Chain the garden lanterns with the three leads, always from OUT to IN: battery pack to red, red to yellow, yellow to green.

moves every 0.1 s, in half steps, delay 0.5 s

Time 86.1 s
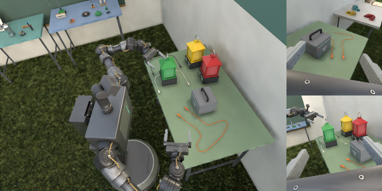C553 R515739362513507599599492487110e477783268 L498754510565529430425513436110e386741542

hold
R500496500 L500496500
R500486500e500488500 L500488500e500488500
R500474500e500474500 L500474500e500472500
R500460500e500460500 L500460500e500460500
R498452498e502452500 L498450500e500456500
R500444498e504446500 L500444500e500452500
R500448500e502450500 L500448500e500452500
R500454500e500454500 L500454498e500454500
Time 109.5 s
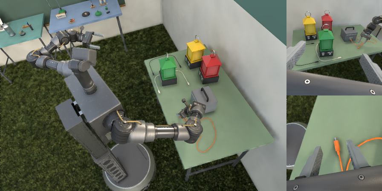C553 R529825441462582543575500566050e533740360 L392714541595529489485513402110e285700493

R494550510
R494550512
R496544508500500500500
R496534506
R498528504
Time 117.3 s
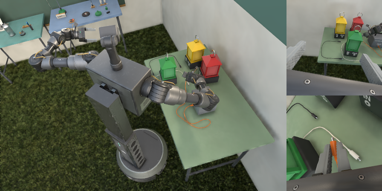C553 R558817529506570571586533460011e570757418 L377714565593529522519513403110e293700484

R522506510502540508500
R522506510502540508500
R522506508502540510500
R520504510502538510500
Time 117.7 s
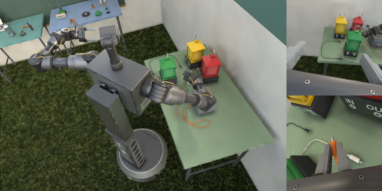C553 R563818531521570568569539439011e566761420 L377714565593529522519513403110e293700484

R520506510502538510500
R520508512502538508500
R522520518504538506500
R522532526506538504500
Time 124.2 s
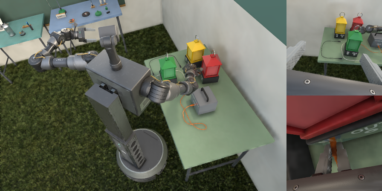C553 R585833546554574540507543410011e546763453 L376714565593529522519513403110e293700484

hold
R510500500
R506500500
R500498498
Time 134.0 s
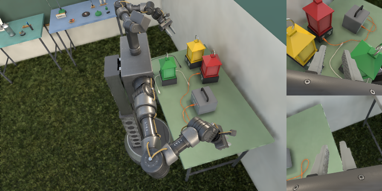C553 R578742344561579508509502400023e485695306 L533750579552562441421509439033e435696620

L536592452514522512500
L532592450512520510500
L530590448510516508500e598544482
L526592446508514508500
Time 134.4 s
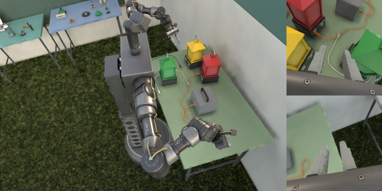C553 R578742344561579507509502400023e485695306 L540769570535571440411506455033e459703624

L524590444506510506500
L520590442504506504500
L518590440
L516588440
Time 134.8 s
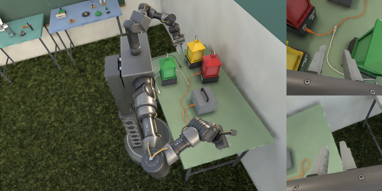C553 R578743344561579507509502400023e485695306 L547787560520579442405502470033e480714622

L514580442502498498500
L512572448
L510556460
L506542472
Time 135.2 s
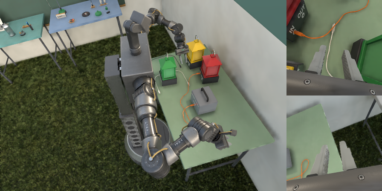C553 R578743344561579508509502400023e485695306 L552806549513581443403499476033e495724616

L504520486
hold
hold
hold
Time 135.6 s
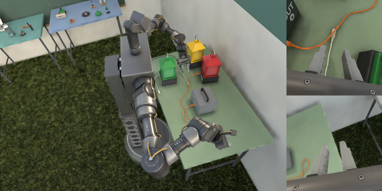C553 R578743344561579508509502400023e485695306 L555823537514582444403500476033e503735609

hold
L502518502500500500489
L502538504
L502552504
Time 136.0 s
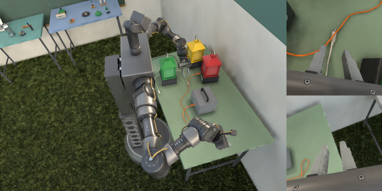C553 R578742344561579508509502400023e485695306 L555825535514582444403500476033e504737608

L502552504
L502546500
L502538494
L504524486
L504514480
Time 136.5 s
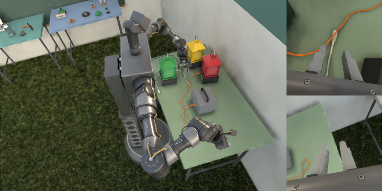C553 R578743344561579508509502400023e485695306 L556830535514582444403500476022e505740606

L506506476
L506502474
L506500474
L506500476
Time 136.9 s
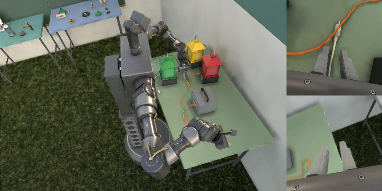C553 R578742344561579508509502400023e485695306 L556839535514582444403500476022e506745603

L508500474
L508500474
L506502478
L504504482
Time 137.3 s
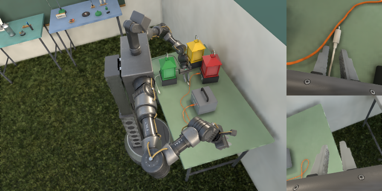C553 R578742344561579508509502400023e485695306 L557840530514582444403500476022e508747600

L504504488
hold
hold
hold
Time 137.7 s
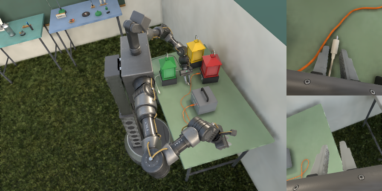C553 R578742344561579508509502400023e485695306 L559840525514582444403500476022e511748598

L500500498500500500478
hold
hold
hold
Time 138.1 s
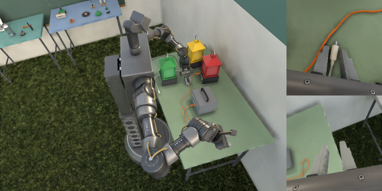C553 R578742344561579508509502400023e486695306 L559840523514582444403500476022e511749597

hold
hold
L500480502
L502458502500498500500
L510442502502488500500
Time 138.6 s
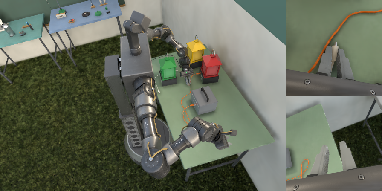C553 R578742344561579508509502400023e485695306 L559840523514582444403500476011e511749597

L514444498504476502500
L522454500506468502500
L526462500508464502500
L526468502508462502500e510488500
L526470502508460502500e514486498
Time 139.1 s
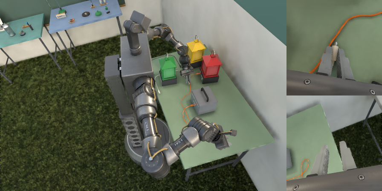C553 R578742344561579508509502400023e485695306 L560832523517582446404500471011e511746599

L528470502508460502500e518490494
L526470502508462502500
L526468502508462502500
L524470504510462502500
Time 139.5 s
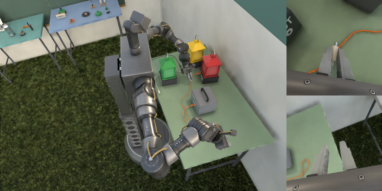C553 R578743344561579508509502400023e485695306 L565825523528585456415501448011e511743601

L524472504510460502500
L524472502508460502500
L522476502508460500500
L520484504508460498500
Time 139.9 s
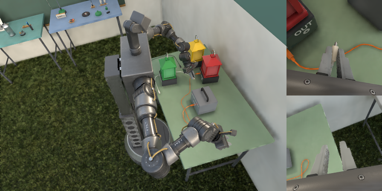C553 R578742344561579508509502400023e486695306 L571819524537588469432503427011e515741599

L516498504508460496500
L510512504506462494500
L504526502506462490500
L502538502506462486500
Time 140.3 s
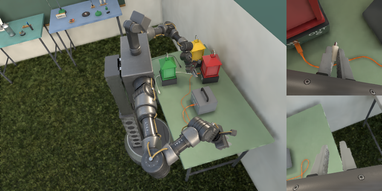C553 R578742344561579508509502400023e486696306 L575814524542589483451507413011e523739594

L500546504506464484500
L498550504504466486500
L498550506504470486500
L500548506504478490500
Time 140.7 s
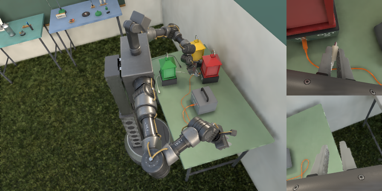C553 R578743344561579508509502400023e486696306 L577817525549587501479513403011e528742586

L506546508502486494500
L510538506
L508524504
hold
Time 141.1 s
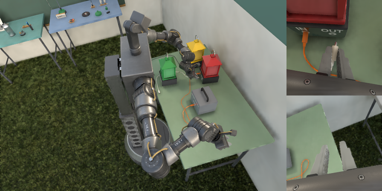C553 R578743344561579508509502400023e486696306 L577825526555582514501517401011e528751578

hold
hold
hold
L512498506
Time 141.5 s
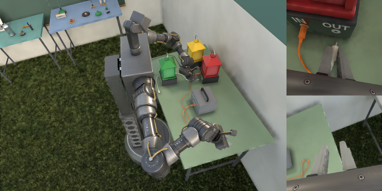C553 R578743344561579508509502400023e486695306 L579833527556581519507518402011e528753576

L524498510500502500500
L528498510
L522500506
L518500502
L518500502
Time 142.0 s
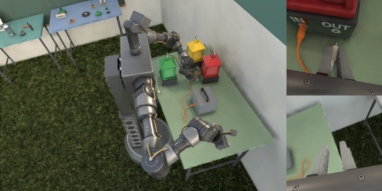C553 R578743344561579508509502400023e486695306 L579833527556581518507517402011e528752577

L516500502
L518500502
L522500502
L526502504
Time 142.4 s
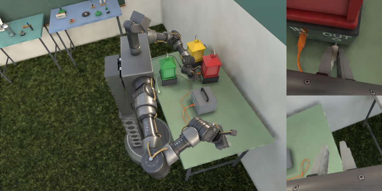C553 R578743344561579508509502400023e486695306 L583833529556581518506517402011e530750577

hold
L518502502
hold
hold
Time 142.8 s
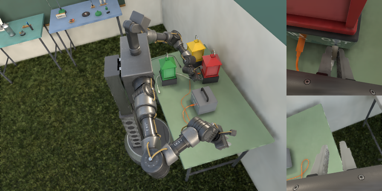C553 R578742344562578508509502400023e486695306 L585833529556581518506517402011e531750576

L512500502
L506500502
L502498500
L498498500
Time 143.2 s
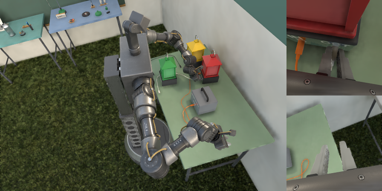C553 R578742344562578508509502400023e486695306 L586833529555581518506518402011e531750576

L496498500
hold
hold
L496498500500500500512
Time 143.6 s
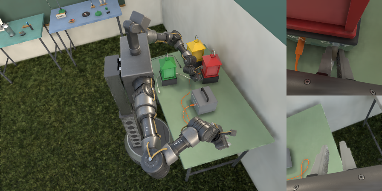C553 R578743344561579508509502400023e485696306 L586833529556581518506518402011e531750576

hold
hold
hold
L498498500
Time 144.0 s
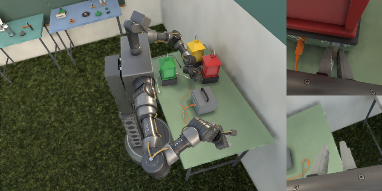C553 R579743344561579508509502400023e485696306 L586833529556581518506517402011e531750576

L490486496e502496500
L480470492
L472454486500502500500
L468446482498506500526
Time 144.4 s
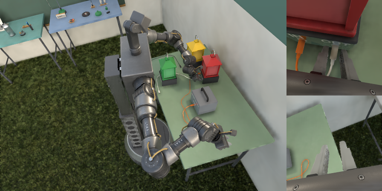C553 R578742344561579508509502400023e486695306 L586833529556581518506517402023e531750576

L472436470494518500500
L478430460490526500500
L480426452488532500500
L478424450488534500500
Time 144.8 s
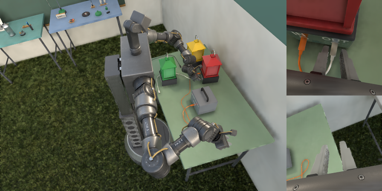C553 R578743344561579508509502400023e485695306 L582828527556581517506517402023e530750577

L476422448488536500500
L476422450488534500500
L478428454488532500500
L482436458490530500500
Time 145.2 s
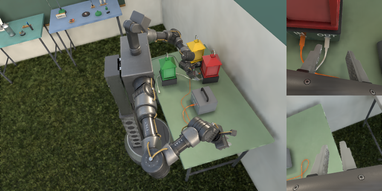C553 R578743344561579508509502400023e485695306 L577812519558581501487510401049e530746580

L486452468492524500500
L490466476494516500500
L494482488496508500500
hold
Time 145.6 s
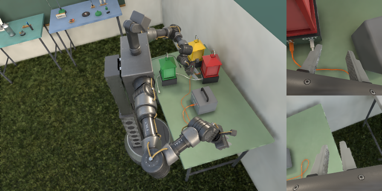C553 R578743344561579508509502400023e485695306 L573799510557581484467504406049e531739584

hold
hold
B497500498
B486500493
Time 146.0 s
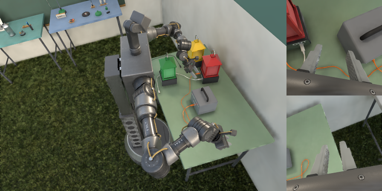C553 R578742344561579508509502400023e485695306 L570791505554580473456500410049e532735586

B472500486
B458501478
R482492496 L486492496 B448501472
B440502468
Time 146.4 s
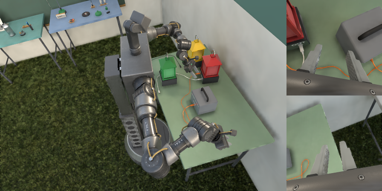C553 R578743344561579507509502400023e485695306 L570791505554580473456500410049e531735586

B438502469
B440502470
B446501475
B457501479
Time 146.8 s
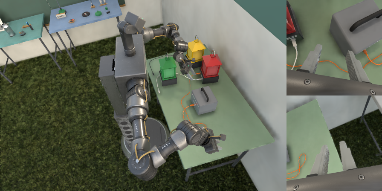C553 R556743336561579504504502400023e461695303 L557792497552580470451499413049e522735581

B470501485
R510504502 L506504502 B484500492
hold
hold
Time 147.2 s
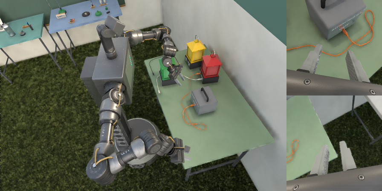C553 R518742326562578499495502400023e422695302 L534791487550579466444500417049e507735573

hold
R498498500
hold
hold
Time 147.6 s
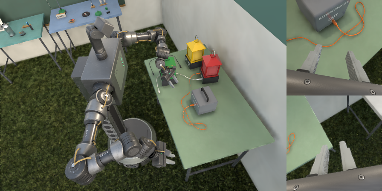C553 R506742323562578497492502400023e409695302 L526791484549579464441500419049e502735571

hold
hold
hold
hold
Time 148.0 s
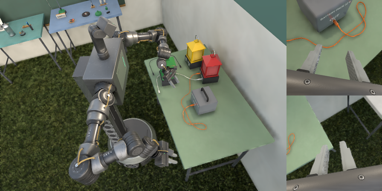C553 R507742324562579497492502400023e409695302 L526791484549579464441500419049e502735571

L480508504498504500500
L460520506496508502500
L436536512494512504500
L420546514492516506500
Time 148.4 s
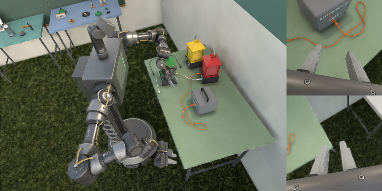C553 R508743324562579497492502400023e409695302 L527792484549580464441499419049e502735571

L406552518490520508500
L400554518488522508500
L400556520488520506500
L404558526490520504500
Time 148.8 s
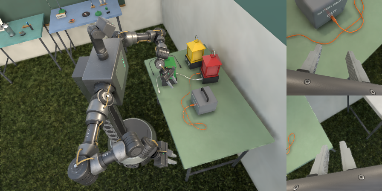C553 R507743323562579497492502400023e409695302 L520795485546579460438497422049e497740576

L420560542496522498500
L440564560502522494500
L466562574508520488500
L484556576512516486500e442474540
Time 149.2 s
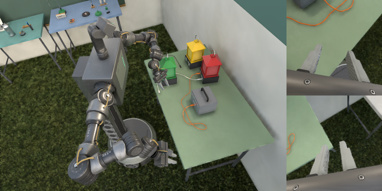C553 R507742324562579497492502400023e409695302 L501806489536579449428488431049e476752589

L494544562510512486500
L498530542508508490500
L498516522
L500504508502502498500
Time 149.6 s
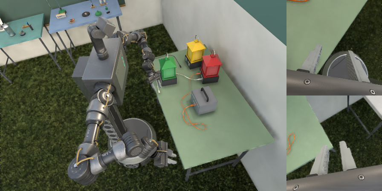C553 R507742324562579497492502400023e409695302 L488820502531578446418493443049e455753601

hold
L500500500
hold
L500510498
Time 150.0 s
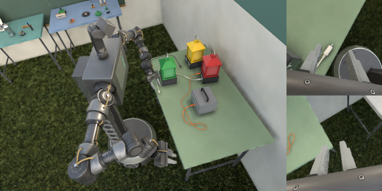C553 R507742324562579497492502400023e409695302 L488825509533579448415500447049e449749605

L504524494
L506540490
L506546488500502500500
L504546490
L504538494
L504530496
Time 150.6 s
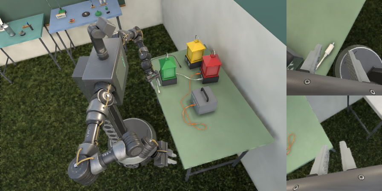C553 R507742324562579497492502400023e409695302 L488826509533579448415500447049e449751604

L502526496
L500520498
L500510500
hold
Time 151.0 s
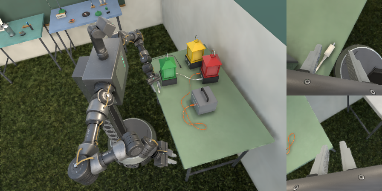C553 R507742324562579497492502400023e409695302 L489835507532579447414500448049e449756601

hold
hold
hold
L500500500500500500460
